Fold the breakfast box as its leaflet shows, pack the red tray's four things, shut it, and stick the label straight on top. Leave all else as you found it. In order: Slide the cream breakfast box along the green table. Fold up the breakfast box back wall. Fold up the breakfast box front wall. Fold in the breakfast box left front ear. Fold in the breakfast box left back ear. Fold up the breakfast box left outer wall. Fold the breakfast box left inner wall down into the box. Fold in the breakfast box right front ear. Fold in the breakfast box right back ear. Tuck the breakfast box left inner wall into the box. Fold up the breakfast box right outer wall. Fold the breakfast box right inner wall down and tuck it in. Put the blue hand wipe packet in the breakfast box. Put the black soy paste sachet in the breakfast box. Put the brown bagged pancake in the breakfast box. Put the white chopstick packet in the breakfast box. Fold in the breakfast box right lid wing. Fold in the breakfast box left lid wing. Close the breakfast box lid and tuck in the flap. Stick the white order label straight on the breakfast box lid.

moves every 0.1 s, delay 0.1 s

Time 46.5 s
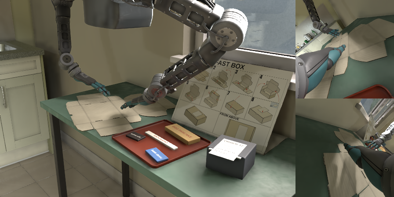C520 R427635624511599496594489468028t556604575i527641601m505653602r483645597e388513673 L494635552492599509565512425028t555396575i526359600m505347602r483355597e562532481

R500504500 L500503500
R500508500500500499500 L500508500
R499512499 L500512500
R497514499 L498514500
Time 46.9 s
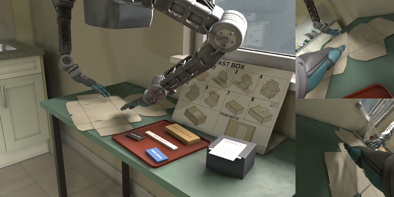C520 R427637624512599496594488468028t556604575i527641601m505653602r483645597e389514674 L494637552492599509565512425028t555396575i526359600m505347602r483355597e561533481

R492513497 L494513499
R486510496 L489510498
R477505493 L482505497
R470502491m499501499 L477502497
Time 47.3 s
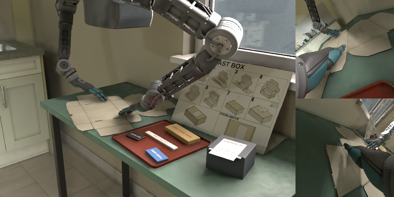C520 R423642623512599496594488468029t556604575i527641600m505654601r483645597e393520674 L491642551492599509565512425029t555396575i527359600m505346601r483355597e558538481

R466501490i500502496 L475501497499499500500m499501501e494511506
R467501491m499500499 L476501497i500497496e495510508
R469501492i499503496 L478501499e493512506
R469501492m500499501 L478501499i500497495e492512504
